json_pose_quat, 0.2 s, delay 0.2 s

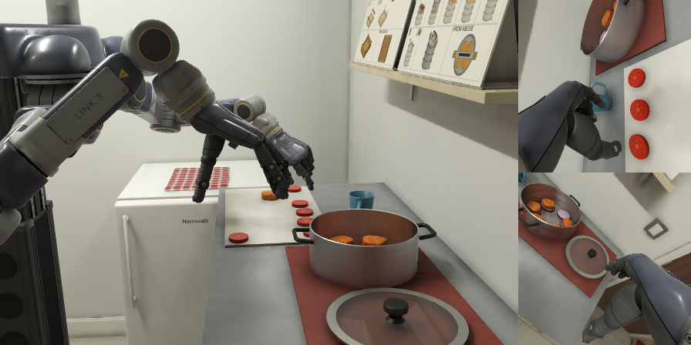R 358 -332 272, 0 0 -100, 99 17 0, 96, tips 15 -12 123, 21 106 124, 4 106 125, -13 107 122, -28 104 102. L 519 257 114, 34 24 -91, -58 81 0, 40, tips 15 -9 124, 15 -84 125, 6 -43 74, -10 -40 66, -22 -39 59. Base. Camera 358 -1072 490, 4 97 -25, 100 -5 -2
{"right": {"position": [0.358, -0.332, 0.272], "rotation": [0.000, 0.643, 0.766, 0.001], "gripper": 0.096, "thumb": [0.015, -0.012, 0.123], "index": [0.021, 0.106, 0.124], "middle": [0.004, 0.106, 0.125], "ring": [-0.013, 0.107, 0.122], "little": [-0.028, 0.104, 0.102]}, "left": {"position": [0.519, 0.257, 0.114], "rotation": [0.205, -0.299, 0.930, 0.064], "gripper": 0.040, "thumb": [0.015, -0.009, 0.124], "index": [0.015, -0.084, 0.125], "middle": [0.006, -0.043, 0.074], "ring": [-0.010, -0.040, 0.066], "little": [-0.022, -0.039, 0.059]}, "base": [0.000, 0.000, 0.000]}

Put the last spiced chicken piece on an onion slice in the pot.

{"left": {"position": [0.489, 0.352, 0.096], "rotation": [0.209, -0.241, 0.946, 0.054], "gripper": 0.041, "thumb": [0.015, -0.008, 0.124], "ring": [-0.010, -0.041, 0.065], "little": [-0.021, -0.040, 0.059]}}
